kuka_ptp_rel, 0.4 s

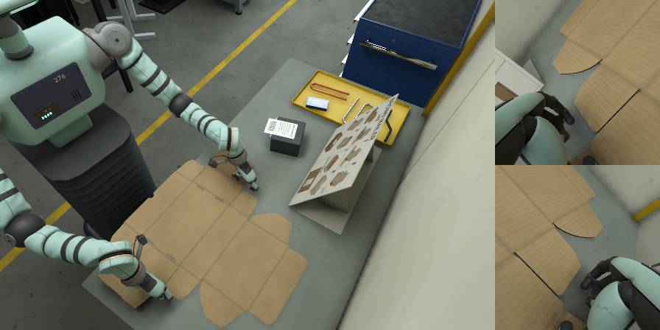R joints 42 16 -18 72 44 -90 47, 588 -156 837, -16 -1 -99, 98 9 -16, 29, tips 13 11 91, 13 68 91, 5 36 63. L joints 31 20 -5 84 45 -97 45, 553 272 838, -16 -1 -99, -98 -8 16, 30, tips 13 -10 91, 13 -68 91, 5 -37 62. Torso joints 289. Base. Camera 926 -173 1773, -36 45 -81, 77 64 1

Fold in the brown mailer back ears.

R: PTP_REL {A1 0.34, A2 -0.73, A3 -1.18, A4 -3.57, A5 -1.86, A6 4.17, A7 -1.25}
R: GRIP(29.0)
L: PTP_REL {A1 0.04, A2 -0.45, A3 -1.32, A4 -3.02, A5 -2.12, A6 4.17, A7 -1.19}
L: GRIP(29.3)
